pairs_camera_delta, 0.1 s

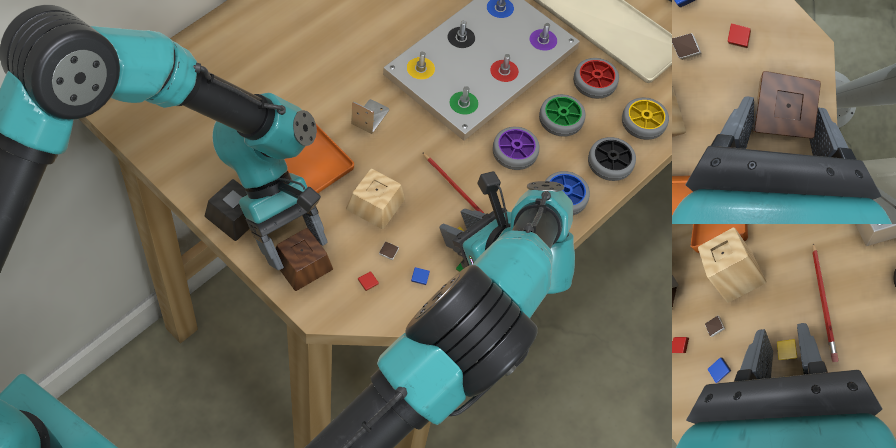R 191 8 1676, -52 -24 82, 78 -53 34, 33. L -61 36 1654, 36 86 35, -84 47 -29, 68. Camera 1461, 1 -52 -86

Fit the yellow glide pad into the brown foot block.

R: position x=-1 y=-1 z=+0 rotation rx=+0.0 ry=+0.0 rz=-0.1 grip=-33 | L: grip=-10
